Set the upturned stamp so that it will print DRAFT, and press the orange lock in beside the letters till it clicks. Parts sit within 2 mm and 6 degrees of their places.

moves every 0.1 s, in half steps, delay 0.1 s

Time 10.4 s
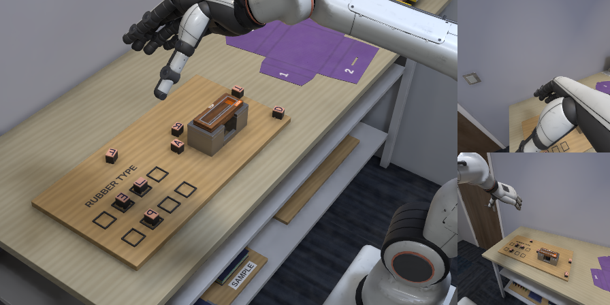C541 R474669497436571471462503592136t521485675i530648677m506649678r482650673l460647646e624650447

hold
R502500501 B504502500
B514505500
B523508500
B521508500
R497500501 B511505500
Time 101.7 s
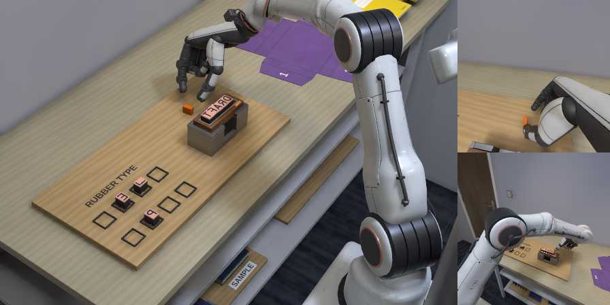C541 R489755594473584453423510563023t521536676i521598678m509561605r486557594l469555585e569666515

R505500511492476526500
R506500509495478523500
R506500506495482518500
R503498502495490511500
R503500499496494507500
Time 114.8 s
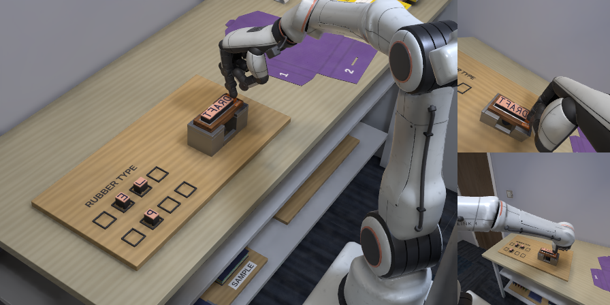C541 R513744579486599497420491559000t530563614i525563675m509562605r485557594l469555585e583646475

R504530498i499505502
R505532496i499508503
R505534496i498510503
Ri498511504
hold
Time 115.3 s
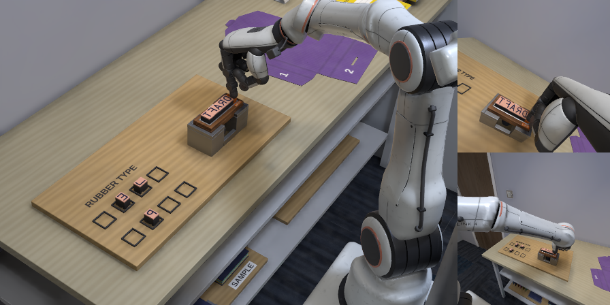C541 R513744579486599497420490559000t530562614i526562675m509562605r485557594l469555585e583646475

Ri498509503
Ri498511503
hold
R504530498i498512504
R502524497
R501510498i498512504
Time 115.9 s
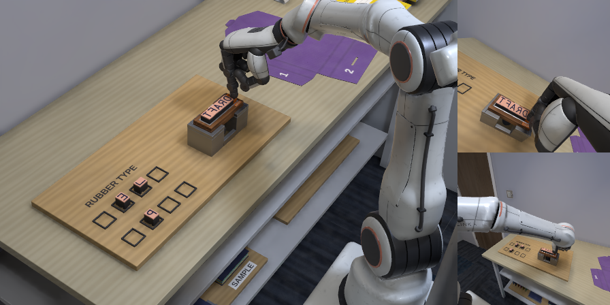C541 R513744579486599497420490559000t530562614i525563675m509562605r485557594l469555585e583646475

R501492498i497515504
R501466498i497515504
R502444497i499504501
R507436490i501497499
R512438482i501494498
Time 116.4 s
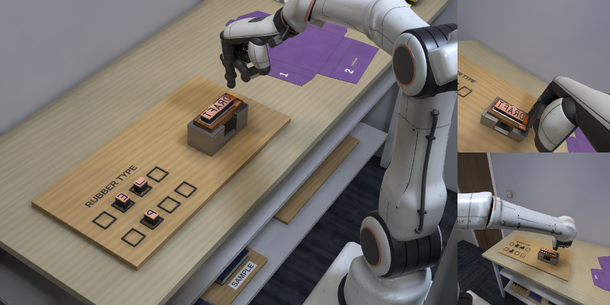C541 R514735578487599496420492559000t530563614i523574679m509562605r485557594l469555585e584646472

R517442475
R520448470
R520458470
R519468474i500502501
R513482484
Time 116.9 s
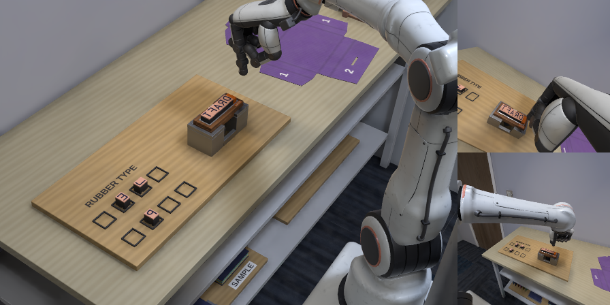C541 R519721571487599497420491559000t530562614i525566676m509562605r485557594l469555585e588645460

R506492492
hold
R500498500
hold
hold
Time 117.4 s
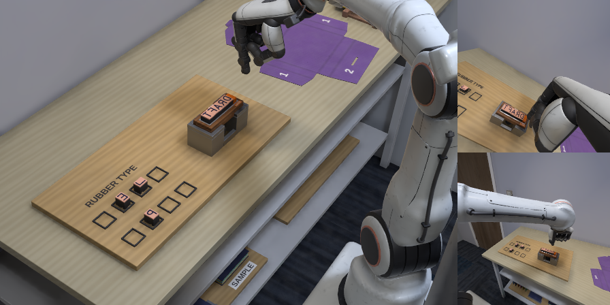C541 R519720570487599496419492559000t530563614i525568677m509562605r485557594l469555585e589645459

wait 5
Rt500500503i499505501m500500501
Rt499499521i498524505m499501516r500499507l500500501
Rt496477552i500545506m498515545r499503536l501496520
Rt493438559i502569500m497555566r498531568l498514554
Rt493428539i504551497m498582554r497579569l493560566
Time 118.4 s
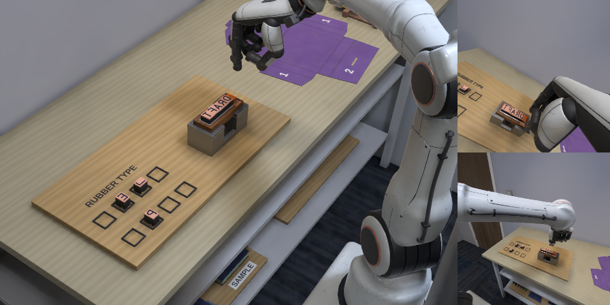C541 R519720570487599496419492559009t527554651i523601683m507567637r485555617l470551597e589645459

Ri506536494m499572526r498581542l491592540
Rt498475497m500533503r499555511l495571509
Rt500490498m500512499r500522498l498537491
Rr500513498l500512495
hold
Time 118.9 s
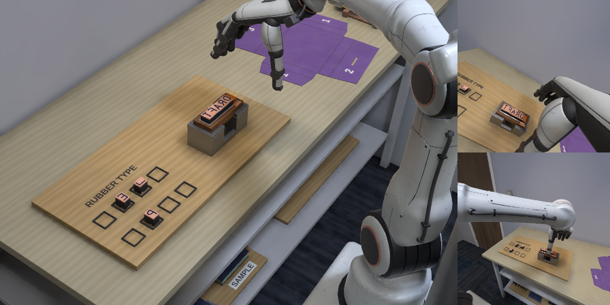C541 R519720570487599496419492559136t521485675i530648677m506646677r483642673l461642648e589645459

Rl499503498
Rm500501500
hold
Rl501498501
Rl501498502
